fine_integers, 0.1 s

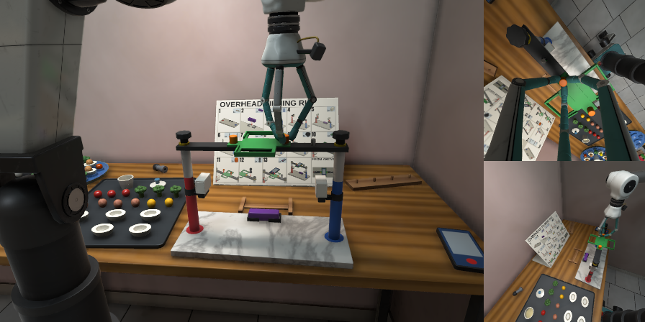R 294 -355 1064, 1 0 -100, -31 95 0, 12, tips 0 -16 198, 10 5 199, -10 5 199. Base. Camera -346 -366 1253, 92 15 -35, 14 -99 -5
29360,-35491,106365,-4938,30973,3,1240,0,-1583,19840,972,502,19910,-963,538,19919,0,0,0

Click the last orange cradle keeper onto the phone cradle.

29351,-35485,106361,-4940,30970,3,20,0,-693,19589,-186,-212,19421,226,-207,19429,-4,-15,1
